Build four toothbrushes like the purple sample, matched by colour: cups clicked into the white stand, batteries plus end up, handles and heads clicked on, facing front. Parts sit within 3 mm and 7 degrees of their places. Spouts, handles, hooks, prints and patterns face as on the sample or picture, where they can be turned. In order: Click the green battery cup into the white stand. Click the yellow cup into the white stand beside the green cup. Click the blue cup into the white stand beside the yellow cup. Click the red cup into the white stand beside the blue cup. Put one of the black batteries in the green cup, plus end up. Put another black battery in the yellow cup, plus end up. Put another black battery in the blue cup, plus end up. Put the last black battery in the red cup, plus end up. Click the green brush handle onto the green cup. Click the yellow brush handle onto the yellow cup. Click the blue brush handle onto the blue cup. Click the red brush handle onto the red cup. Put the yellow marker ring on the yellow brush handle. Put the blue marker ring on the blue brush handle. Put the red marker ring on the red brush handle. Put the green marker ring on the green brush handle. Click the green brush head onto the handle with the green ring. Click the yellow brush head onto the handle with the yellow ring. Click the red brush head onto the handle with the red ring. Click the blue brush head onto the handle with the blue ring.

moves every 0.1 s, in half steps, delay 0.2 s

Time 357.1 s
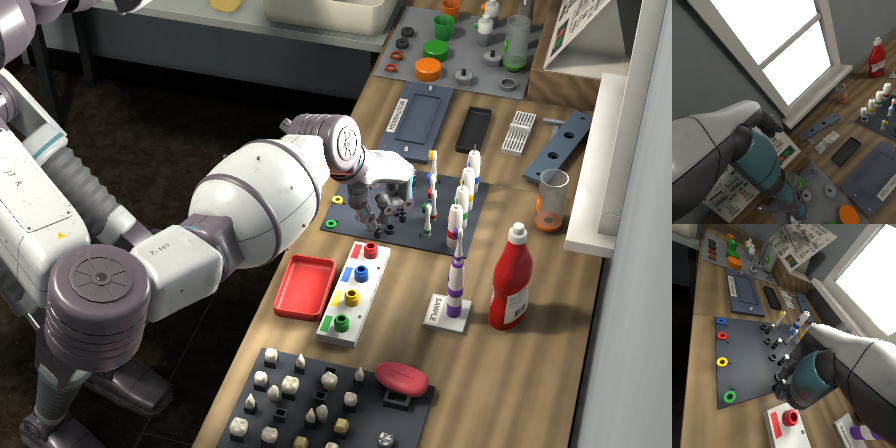C544 R506810582500600499583500555000t521544653i525570654m509553590e421744472 L553742688501600500416501554119t521513652i530370654m506370654e461762749

Rm500500496
Rm500500496
hold
R499492498m500500496
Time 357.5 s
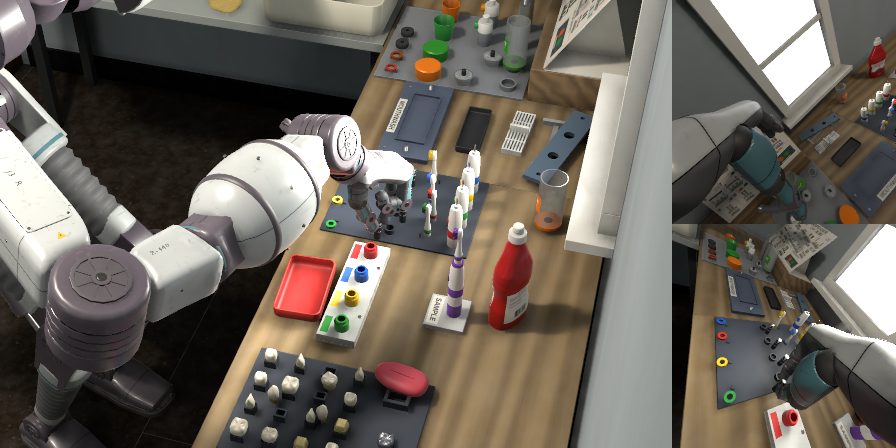C544 R506810582500600499583500555000t520544652i524570655m509554584e421744472 L553742688501600500416501554119t521513652i530370654m506370654e461762749

R499478498
R497456492502502499500t504512497m500500497e496474491
R494436482m500501498e487458480
R489434456502504499500e468456467
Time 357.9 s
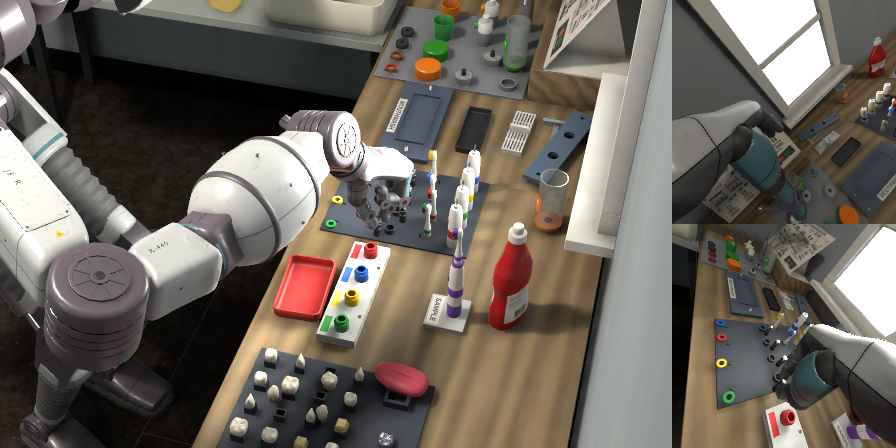C544 R506806581500600500583500555000t520544652i524570655m509554581e420742471 L553742688501600500416501554119t521513652i530370654m506370654e461762749

R480450427502504499500m500502498e442466453
R472470406502504499500e420478443
R470486397503504500500e412484443
R470494397503504500500e409488448
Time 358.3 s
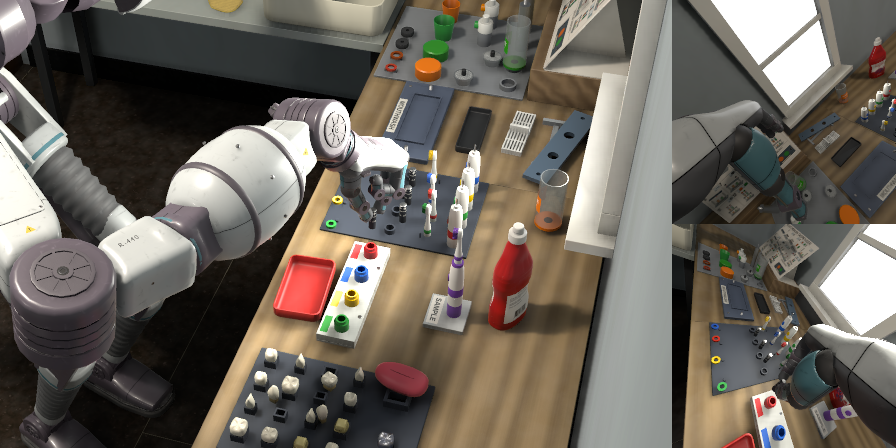C544 R502795568502600501585498553000t521544653i524570655m509556579e409735462 L553742688501600500416501554119t521513652i530370654m506370654e461762749

R472498396502504499500e408488454
R470498397502504499500e407490460
R469502398500504500500e411492464
R473510410500504500500e422496473
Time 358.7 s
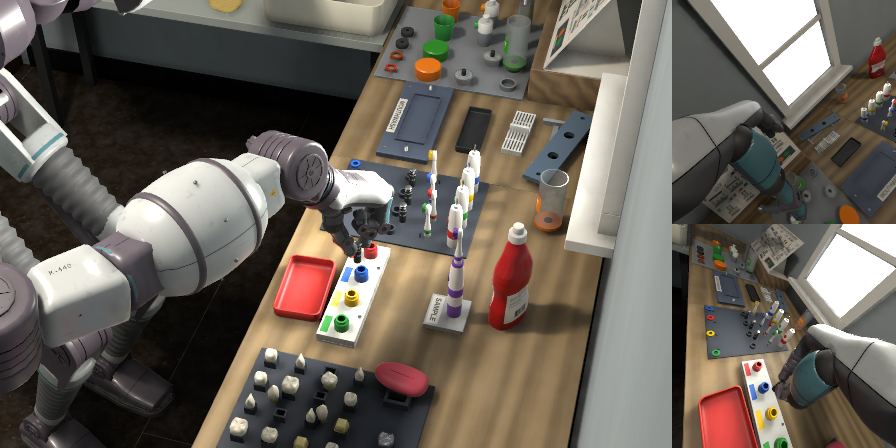C544 R496794546503600502586496550000t521544653i524570655m509556579e390732452 L553742688501600500416501554119t521513652i530370654m506370654e461762749

R479524428500504500500e438502481
R487532452
R494532475500502500500
R498524491
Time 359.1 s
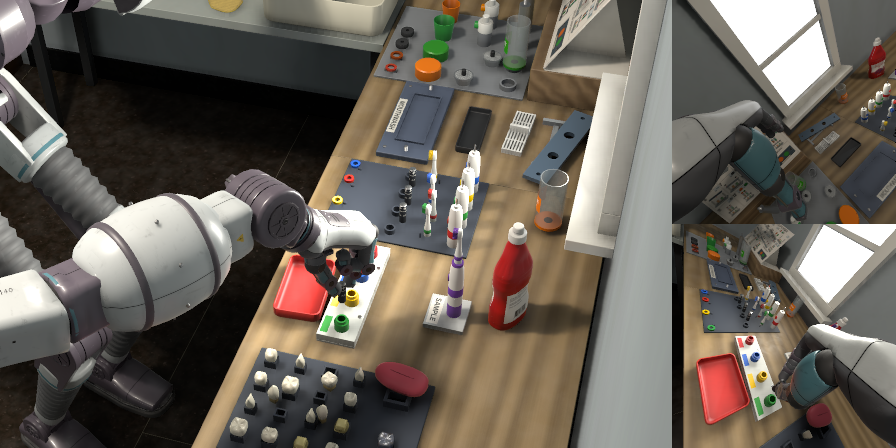C544 R491798531504600502588496548000t521544653i524570655m509556579e376733448 L553742687501600500416501554119t521513652i530370654m506370654e461762749

hold
R501502502
hold
hold
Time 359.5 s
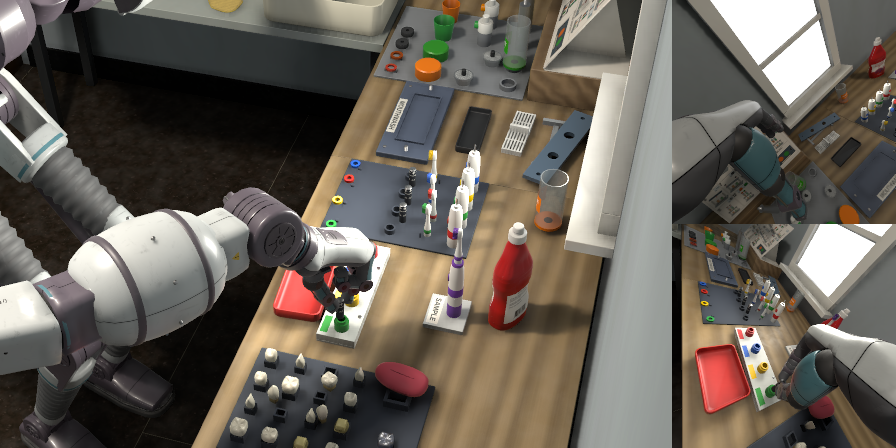C544 R491801530504600502588496548000t521544653i524570655m509556579e375734448 L553742688501600500416501554119t521513652i530370654m506370654e461762749

hold
R500502500
R500504500500500497500
R500506500
R500508500500500497500
R500510500
